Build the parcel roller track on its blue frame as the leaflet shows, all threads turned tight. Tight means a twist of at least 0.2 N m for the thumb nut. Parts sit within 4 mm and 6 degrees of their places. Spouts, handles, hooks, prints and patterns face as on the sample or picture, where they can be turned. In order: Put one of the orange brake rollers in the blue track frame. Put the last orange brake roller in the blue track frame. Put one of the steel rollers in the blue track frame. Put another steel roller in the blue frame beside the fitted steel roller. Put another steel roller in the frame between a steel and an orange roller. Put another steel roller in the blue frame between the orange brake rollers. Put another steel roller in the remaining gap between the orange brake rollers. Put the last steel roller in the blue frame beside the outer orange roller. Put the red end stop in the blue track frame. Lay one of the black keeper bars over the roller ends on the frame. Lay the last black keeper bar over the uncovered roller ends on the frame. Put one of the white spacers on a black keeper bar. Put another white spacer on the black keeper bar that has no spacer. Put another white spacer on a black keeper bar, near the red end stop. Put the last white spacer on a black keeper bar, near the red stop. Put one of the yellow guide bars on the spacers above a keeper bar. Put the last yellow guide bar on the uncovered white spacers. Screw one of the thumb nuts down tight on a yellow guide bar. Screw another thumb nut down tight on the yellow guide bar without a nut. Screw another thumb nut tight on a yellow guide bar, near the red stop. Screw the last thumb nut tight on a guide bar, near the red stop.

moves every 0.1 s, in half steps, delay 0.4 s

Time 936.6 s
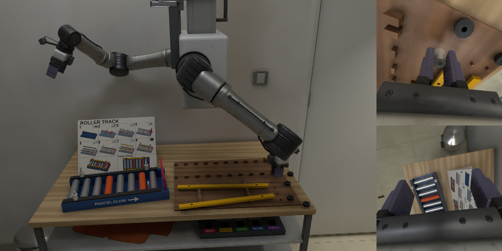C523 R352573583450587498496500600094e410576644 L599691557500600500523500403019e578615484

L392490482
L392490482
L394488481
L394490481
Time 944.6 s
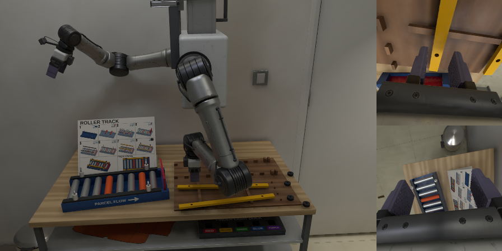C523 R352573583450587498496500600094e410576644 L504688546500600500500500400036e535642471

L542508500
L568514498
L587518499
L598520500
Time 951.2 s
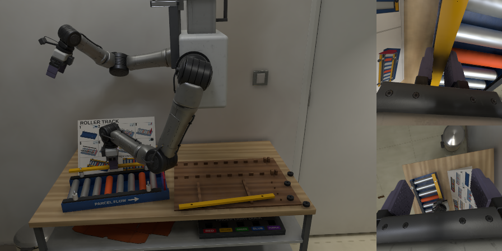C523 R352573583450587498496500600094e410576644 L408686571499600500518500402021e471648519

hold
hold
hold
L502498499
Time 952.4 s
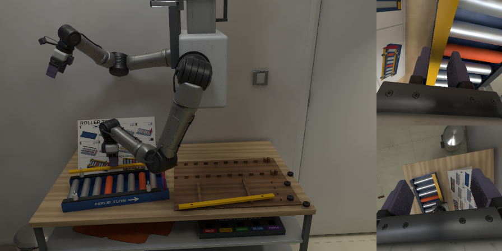C523 R352573583450587498496500600094e410576644 L409679569499600500518500402031e471648518

L593500447e581514442
L593500447499502498500e583508442
L593498447e583502442
L590498446e584496439
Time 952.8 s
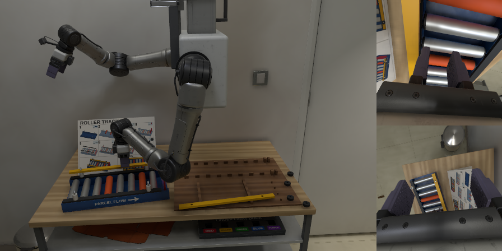C523 R352573583450587498496500600094e410576644 L426676560499600500518500402031e483652510

L590500446
L591500448
L591500448
L593500447e588466432
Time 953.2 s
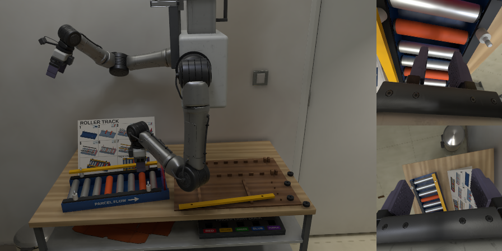C523 R352573583450587498496500600094e410576644 L446676548499600500517500401036e501654497

L591504448e591456433
L589508448e585446429
L587518449e578438425
L587530449e572432426
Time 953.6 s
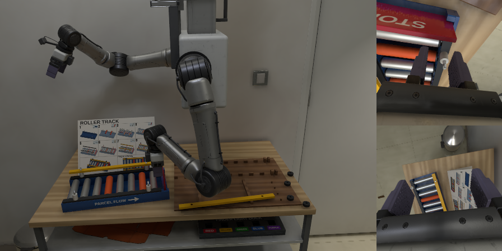C523 R352573583450587498496500600094e410576644 L466676537499600500517500401036e519650482

L588536451e563426431
L584538452500502500500e552424436
L573536457e540432446
L560530463e528446460
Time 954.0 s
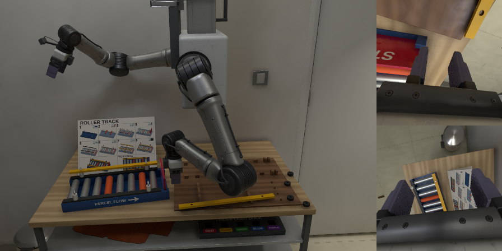C523 R352573583450587498496500600094e410576644 L485679526499600500517500401036e538639467

L539518478e518466476
L521510487
hold
L502502499499500498500
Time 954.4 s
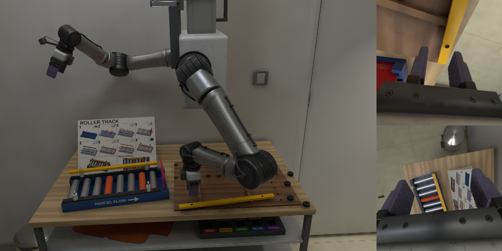C523 R352573583450587498496500600094e410576644 L502687516499600500516500401036e550623453

hold
L500500500
hold
hold
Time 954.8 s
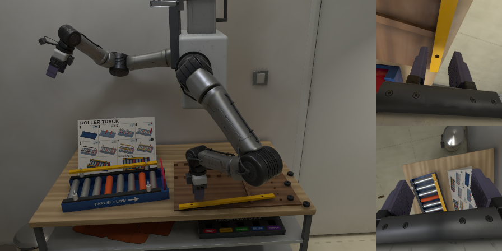C523 R352573583450587498496500600094e410576644 L507689513499600500516500401036e552618450

L520504503
L542508506
L568512511
L588518514e547466509
L598520515e547464509
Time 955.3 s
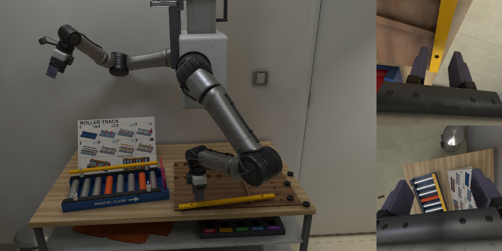C523 R352573583450587498496500600094e410576644 L507689513500600499516499401036e552618450

L596520515502500499500e525474499
L574522511e510486497
L550526506
L526528505
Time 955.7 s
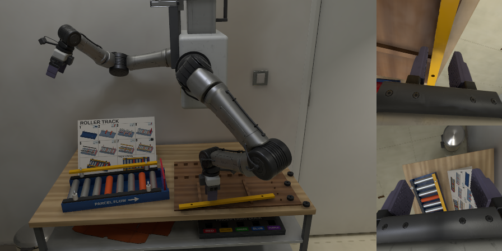C523 R352573583450587498496500600094e410576644 L520691515500600499516499401036e559613451

L509526503500500500479
L498518501
L498508499
hold
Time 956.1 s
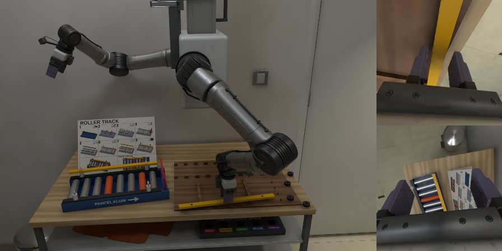C523 R352573583450587498496500600094e410576644 L537697518500600500516500401036e563610452

hold
hold
hold
hold
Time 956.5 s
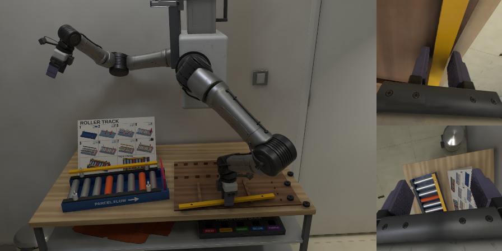C523 R352573583450587498496500600094e410576644 L538700518500600500516500401028e563611453

L500500500500500500493
L500500500500500500504
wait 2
L500482500
L498462501e490490480
L490448501e479492471
L473444502
L447456503
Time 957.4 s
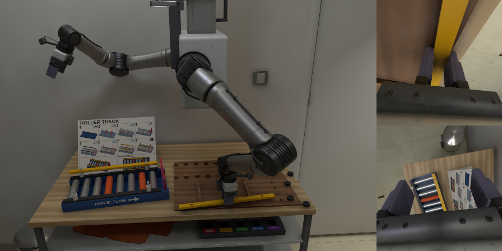C523 R352573583450587498496500600094e410576644 L538700518500600500516500401021e563611453

L424472504
L404480506
L395482506
L393482507
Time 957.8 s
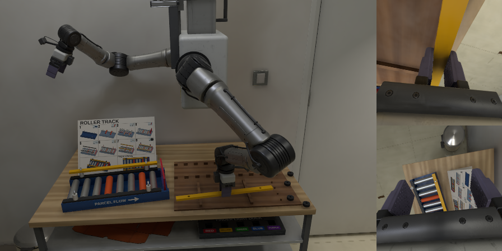C523 R352573583450587498496500600094e410576644 L534689518500600500516500401021e560609448

L395482506e452554523
L395482506e449556526
L395482506e441556526
L393482505e433556528
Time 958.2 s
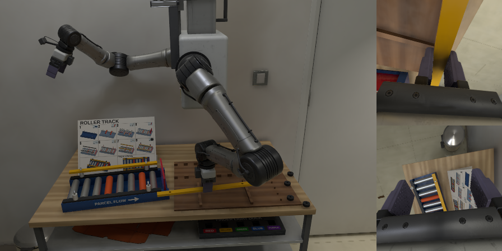C523 R352573583450587498496500600094e410576644 L513685519500600500516500401021e552617449

L395482506
L395482506501498502500
L397482506
L407486505e428534532
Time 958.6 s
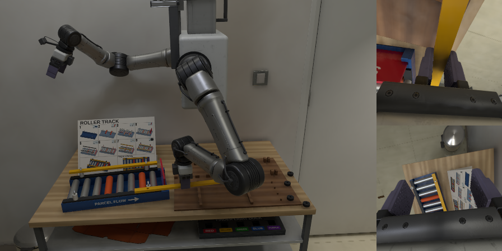C523 R352573583450587498496500600094e410576644 L490680521500600500516500401021e540630454

L416490504e436528531
L414494505e432524531
L406496505e421522530
L397498506e415518531
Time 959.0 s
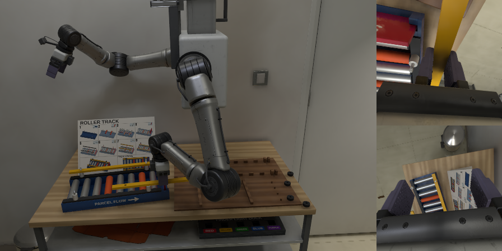C523 R352573583450587498496500600094e410576644 L470677522500600501517501401021e524640460

L393498505e414512532
L393498505500498500500e415506531
L397498506e417500531
L408498507e427496528
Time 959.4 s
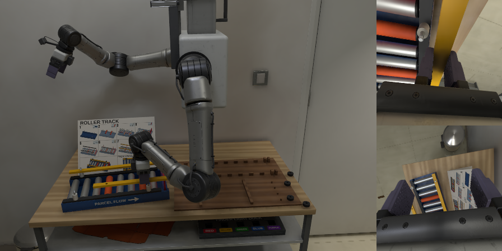C523 R352573583450587498496500600094e410576644 L448676523500600500517500401021e508646467

L424498504e440496522
L451498502e460496514
L475500501e479498508
L490500501
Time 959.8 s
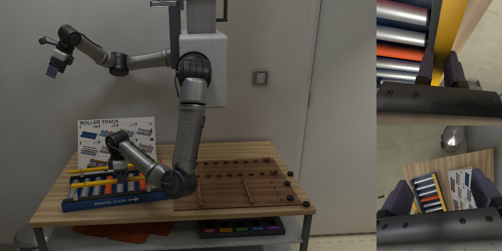C523 R352573583450587498496500600094e410576644 L425675524500600500518500402021e490647474

hold
hold
hold
hold
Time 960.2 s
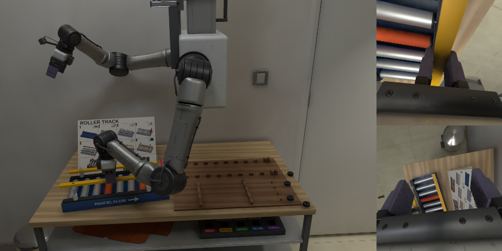C523 R352573583450587498496500600094e410576644 L416675525500600501518500402021e481646477

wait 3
L501512498
L501524498498500501500
L500528500
L501526502
L500524500
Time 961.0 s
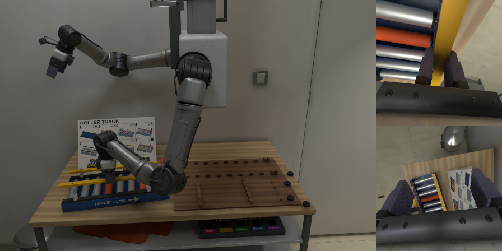C523 R352573583450587498496500600094e410576644 L416675525500600500518500402021e480646477

L500522500
L500522500
L500520500
L500518500
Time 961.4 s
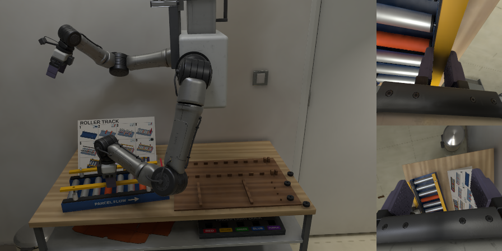C523 R352573583450587498496500600094e410576644 L416681525500600500518500402021e481647477

hold
hold
hold
L500510500
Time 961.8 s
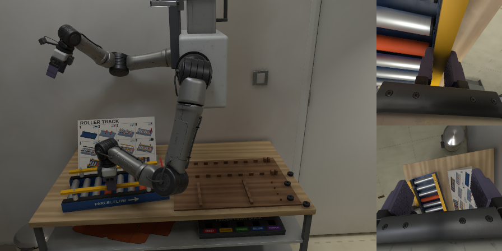C523 R352573583450587498496500600094e410576644 L416684525500600500518500402021e482647477

L500504500
L502502499
L502502501
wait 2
L500502500
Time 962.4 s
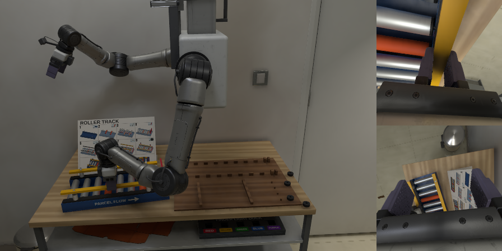C523 R352573583450587498496500600094e410576644 L416684525500600500518500402021e482647477

L498502499
hold
hold
L500508500
L502512501e509504508
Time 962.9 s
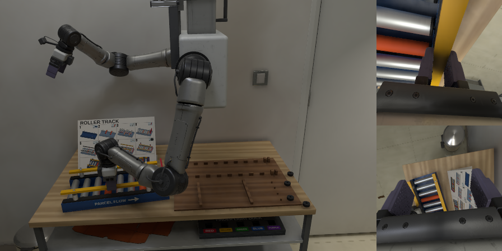C523 R352573583450587498496500600094e410576644 L416684525500600500518500402021e482647477

L502510501
hold
hold
hold
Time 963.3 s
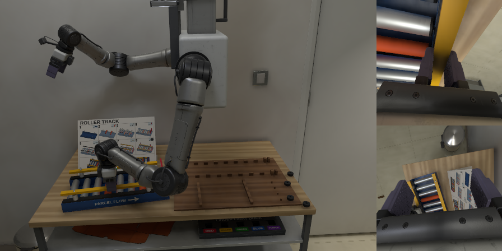C523 R352573583450587498496500600094e410576644 L416685524500600500518500402021e482647477

L500500500500500500510
hold
hold
hold
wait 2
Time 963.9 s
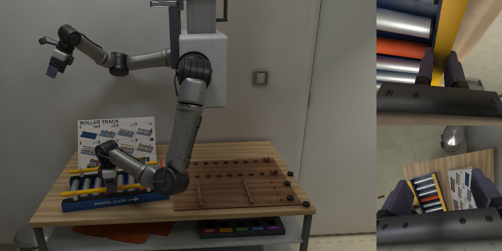C523 R352573583450587498496500600094e410576644 L416686525500600500518500402021e483647478

L502490499
L502472499
L510460499500492500500
L527458500500476500500
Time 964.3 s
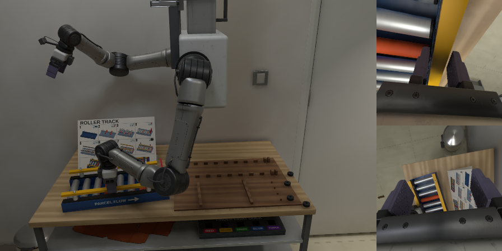C523 R352573583450587498496500600094e410576644 L416686525500600500518500402031e483647478

L556468500500466500500
L585484500499462498500e577516506
L604494498499462498500e598516506
L611498500500462500500e607510503
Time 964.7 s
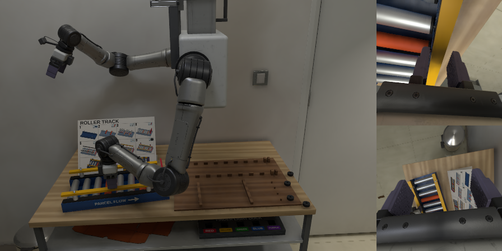C523 R352573583450587498496500600094e410576644 L417680524499600500522500403031e483647477

L611498500500462500500e611502502
L610500498500462500500e614492504
L611500500500462500500e616484503
L611500500499462498500e618476504
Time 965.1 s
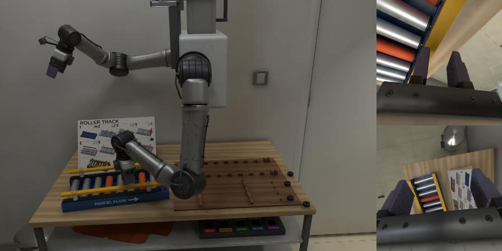C523 R352573583450587498496500600094e410576644 L436676524500600500549500413031e498650478

L604500498499462498500e615470507
L592500500500462500500
L585504500500462500500
L584508500500462500500
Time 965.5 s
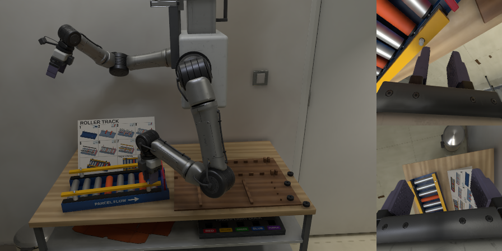C523 R352573583450587498496500600094e410576644 L461676524499600500572500430031e523649479

L590510500500462500500e605440515
L601512501500462500500e610424513
L609514501499462498513e607410510
L612514498499462498500e600398508
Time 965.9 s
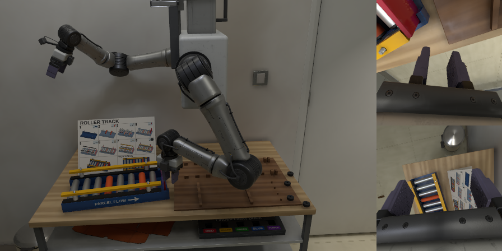C523 R352573583450587498496500600094e410576644 L481676524500600500589500454031e546641480

L610514498500462500500e581398491
L610514498500462500500e551410460
L610516498500462500500e528422441
L608516499500462500500e506438429
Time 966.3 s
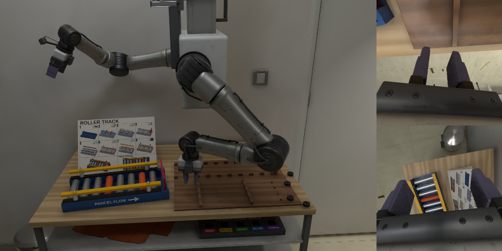C523 R352573583450587498496500600094e410576644 L503679524500600500598500481031e569625482

L609514501500462500500e481458416
L610514498500462500500e469472417
L610514498500462500500e471482438
L611514500502460499500e479486458
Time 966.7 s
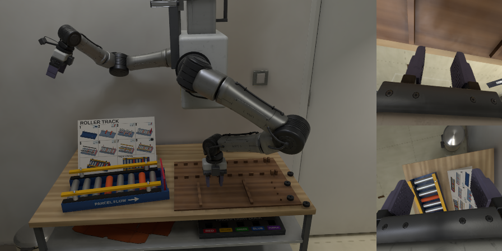C523 R352573583450587498496500600094e410576644 L527682524500600500599500510044e582605476

L609514501502460499500e486490473
L610514498499460498500e494492485
L608516499499460498500e496498495
L611516500499462498500e496508499
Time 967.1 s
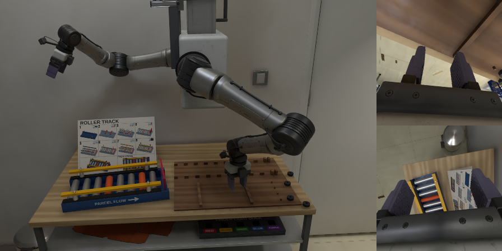C523 R352573583450587498496500600094e410576644 L548685524500600500594501534044e578598460

L610514498500462500500e495516504
L608514499500460500500e496520507
L602514501502460499500e498524515
L592514500501460498500e500526521
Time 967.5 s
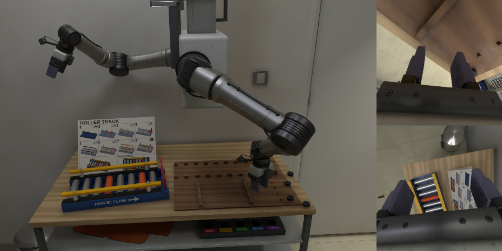C523 R352573583450587498496500600094e410576644 L575689524500600500578500563044e576596457

L569512500499464498500e497526518
L540508501500470500500e493524511
L516504499500480500500e490520503
L504502501499490498500e489514499
